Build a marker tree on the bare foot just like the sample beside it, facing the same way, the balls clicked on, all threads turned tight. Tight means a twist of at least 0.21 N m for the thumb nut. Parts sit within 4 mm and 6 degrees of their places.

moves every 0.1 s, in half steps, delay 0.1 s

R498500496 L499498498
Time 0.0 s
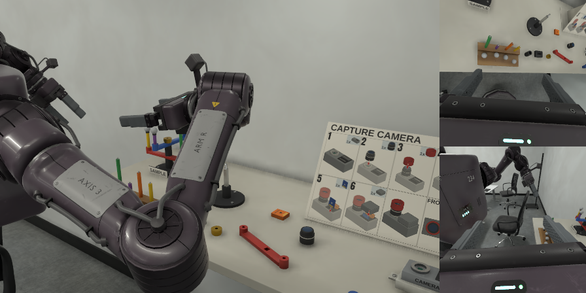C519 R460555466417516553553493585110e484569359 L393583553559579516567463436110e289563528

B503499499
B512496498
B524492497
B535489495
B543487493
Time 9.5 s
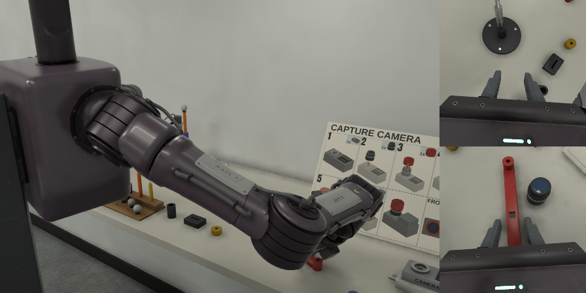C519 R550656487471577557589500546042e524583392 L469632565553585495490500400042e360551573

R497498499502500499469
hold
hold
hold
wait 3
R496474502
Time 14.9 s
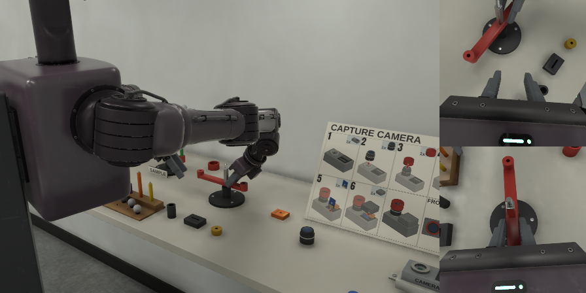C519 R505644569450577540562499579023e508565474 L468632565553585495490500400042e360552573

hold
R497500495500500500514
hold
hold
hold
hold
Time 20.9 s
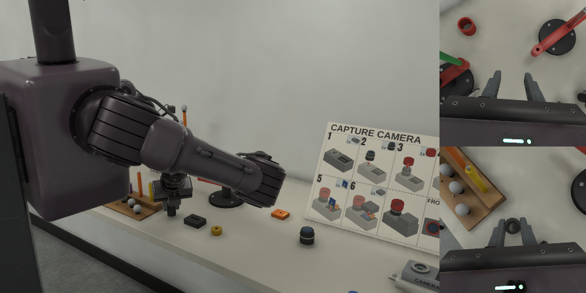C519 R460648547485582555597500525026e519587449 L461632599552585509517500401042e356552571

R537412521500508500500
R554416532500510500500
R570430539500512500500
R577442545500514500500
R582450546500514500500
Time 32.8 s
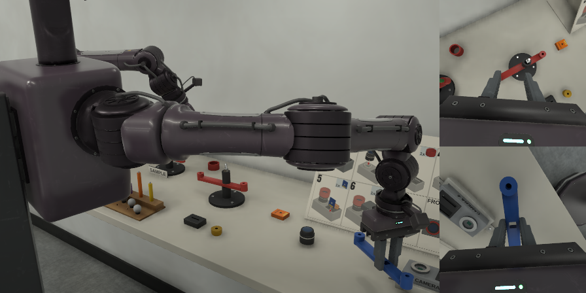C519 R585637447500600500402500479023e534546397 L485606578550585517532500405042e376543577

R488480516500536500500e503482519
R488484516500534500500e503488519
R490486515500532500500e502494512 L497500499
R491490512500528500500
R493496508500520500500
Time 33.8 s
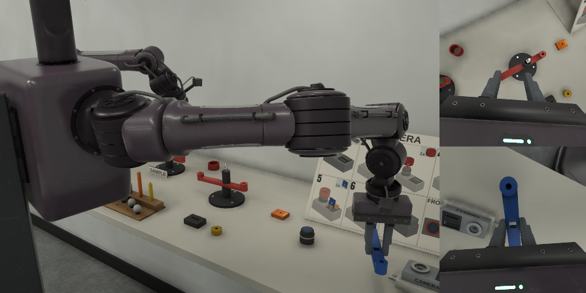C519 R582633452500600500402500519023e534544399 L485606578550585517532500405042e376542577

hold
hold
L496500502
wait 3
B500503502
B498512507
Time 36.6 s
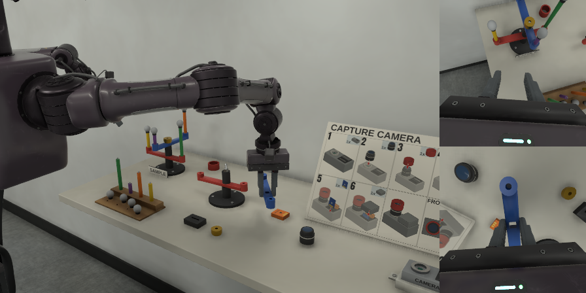C519 R531633526500600500400500496023e497544463 L406606626545585529554500416042e301542599

R491486512500506500500
R479472528500514500500e497478527
R463468550500522500500e494468542
R452468567500530500500e491474555
R449472574500532500500e488478566
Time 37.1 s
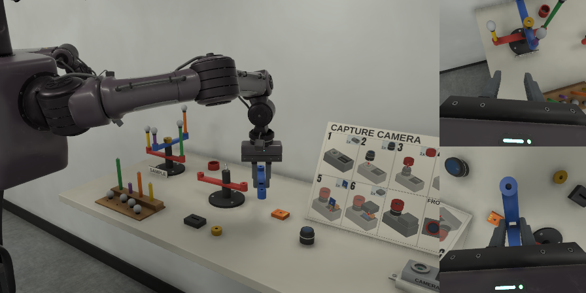C519 R524628536500600500401500512023e496539470 L406606625545585529554500416042e301542599

R449476574500532500500e484478570
R451478573500534500500e481484570
R451480573500534500500e476484573
R449482574501534502500e473490572
R451482573503532501500e470494571
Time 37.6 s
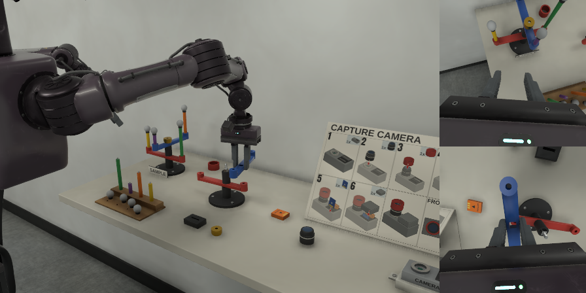C519 R511622558500600500410500543023e491534488 L406606625545585529554500416042e301542599

R457488563502528499500e469494567
R464492551500524500500e470500558
R474498535500518500500e477508545
R484504520502512499500
R492504507
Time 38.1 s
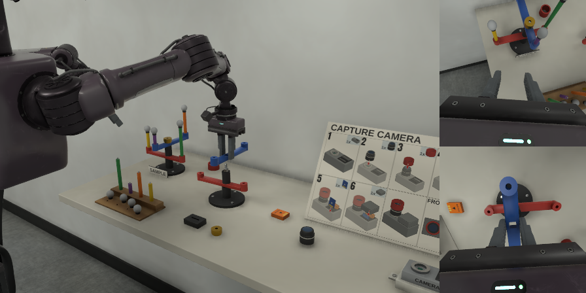C519 R503621571500600500421500561023e485533500 L406606626545585529554500416042e301543599

hold
R500498496500500500500
hold
hold
hold
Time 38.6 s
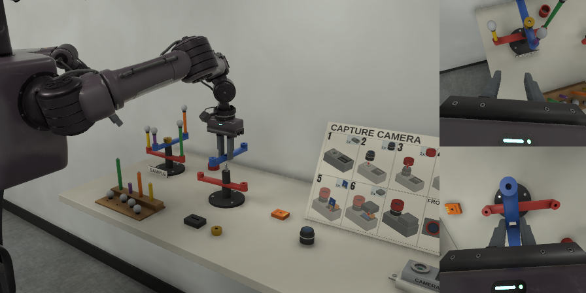C519 R502622572500600500421500561023e485534501 L406606626545585529554500416042e301543599

hold
hold
R500496496
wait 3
R498510496
R498520496498500501500
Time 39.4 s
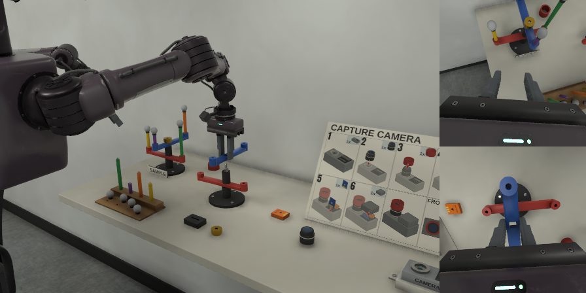C519 R502622571500600500421500561023e485534501 L406606625545585529554500416042e301543599

R499520498
R499518498
R498522496
R498524496
R500524496
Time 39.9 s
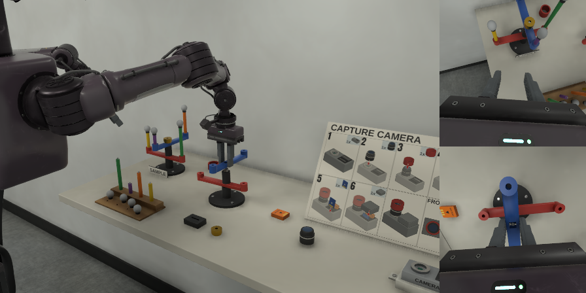C519 R502629572500600499421500561023e485538502 L406606626545585529554500416042e301543599

R498522496
R500514496
hold
hold
R498500496500500500514
hold
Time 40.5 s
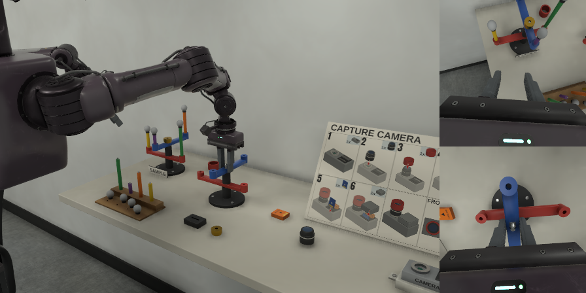C519 R502632572500600500421500561023e485540502 L406606626545585529554500416042e301543599

hold
hold
hold
hold
R500486496
R499464494500498500500
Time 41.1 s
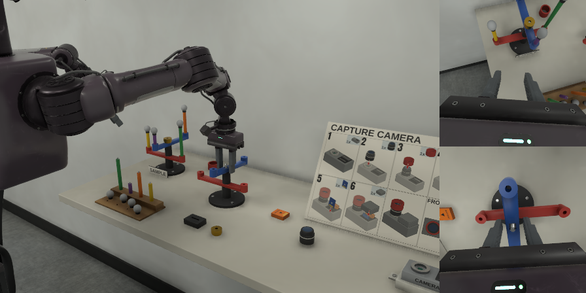C519 R502633572500600499421500561037e485540502 L406606626545585529554500416042e301543599

R498448488501490502500
R496444477501480502500e503462480
R496454468500472500500
R496470463500466500500
R495488462500464500509
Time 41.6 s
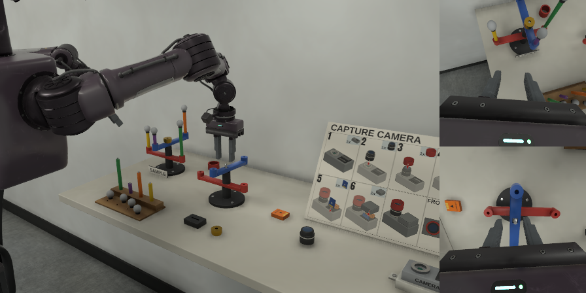C519 R502621568499600500413500550037e486532497 L406606625545585529554500416042e301542599

R496498463500464500500
R496506463500464500500
R496510463500464500500
R493512463500464500500
R493512463500464500500
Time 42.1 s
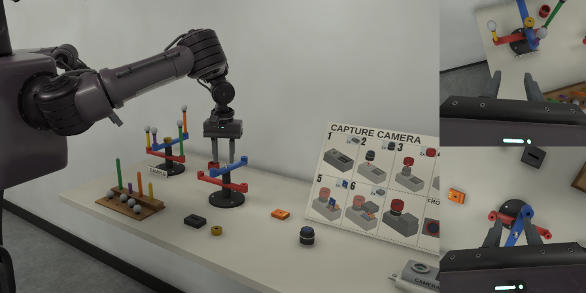C519 R500621557500600500401500513046e490529485 L406606626545585529554500416042e301543599

R495512462500464500500
R495512462500464500500e505494479
R494512464500464500500
R494512464500464500500
R495512462500464500500
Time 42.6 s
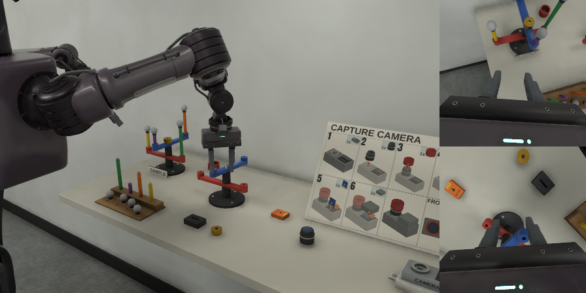C519 R499625547500600500403500478046e492528477 L406606625545585529554500416042e301542599

R493512463500464500500e508510473
R494512464500464500500e510516472
R494514464500464500500
R494514464500464500500
R493512463500464500500e506512469
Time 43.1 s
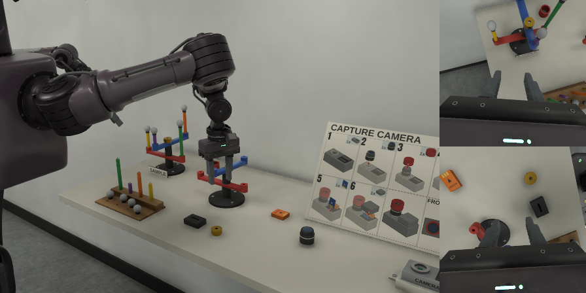C519 R498628539500600500414500448046e494530470 L406606625545585529554500416042e301542599

R494512464500464500500e508520468
R496512463500464500500
R495514462500462500500
R494516464500464500500
R492520465500464500500
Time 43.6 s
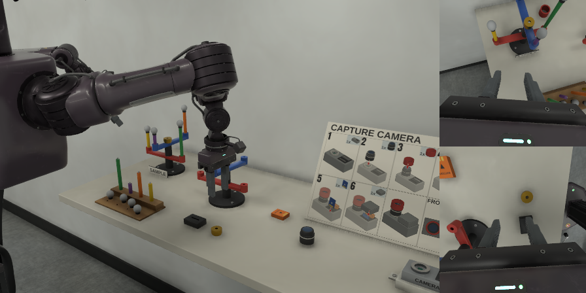C519 R496633528500600500441500419046e495534459 L406606625545585529554500416042e301542599

R494524464500464500500e503524469
R494532464500466500500e503532473
R494540469500470500500e504532477
R496540477500478500500
R497536486500486500500
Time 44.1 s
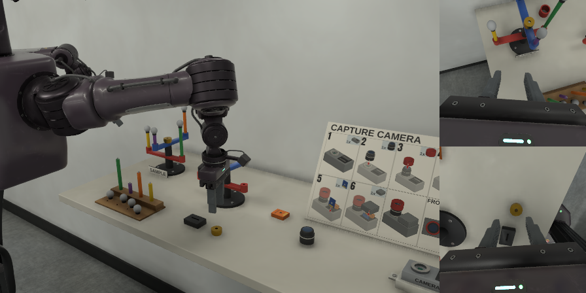C519 R495642519500600500469500405046e496542452 L406606625545585529554500416042e301542599

R497524495e503516501
R499510498
hold
hold
R497498499
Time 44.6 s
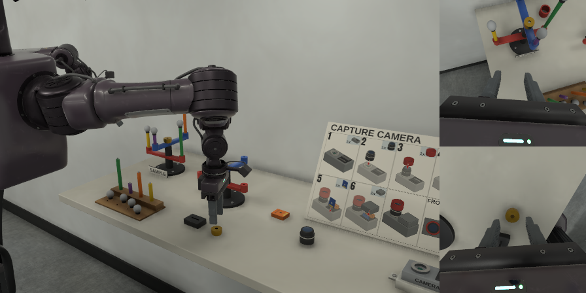C519 R495646518500600500473500404046e496544452 L406606625545585529554500416042e301542599

hold
hold
R496498502
hold
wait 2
R498514496
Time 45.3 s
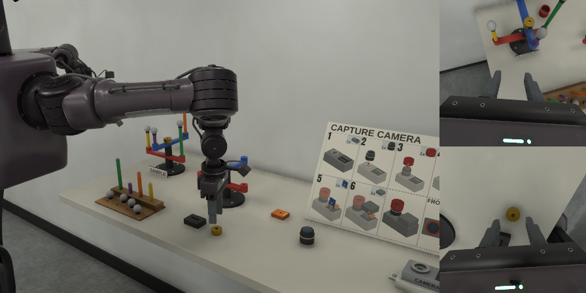C519 R494646519500600500473500404046e496544452 L406606625545585529554500416042e301542599

R498530496e503524505
R499538498
R501540497
R499532498
R496522497
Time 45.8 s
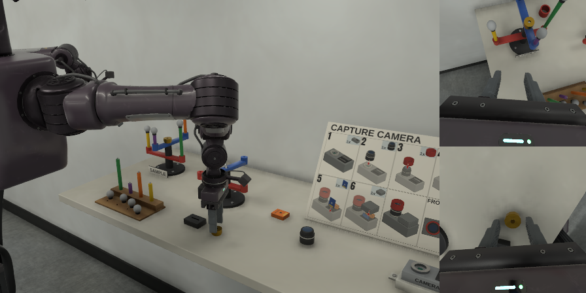C519 R495655518500600500473500404046e497549454 L406606625545585529554500416042e301542599

R499510498
hold
hold
R499498498500500500460
R497500499500500500460
R497500499500500500460
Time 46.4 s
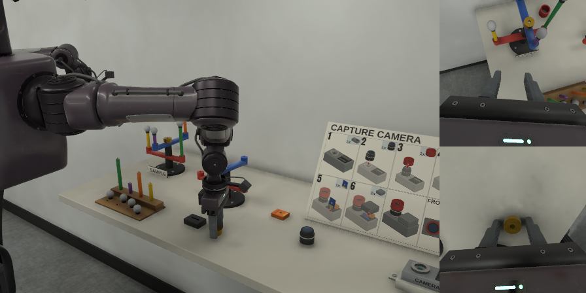C519 R494658518500600500473500404046e497549455 L406606625545585529554500416042e301542599

hold
R499498498500500500463
hold
hold
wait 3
R500480504502496499500
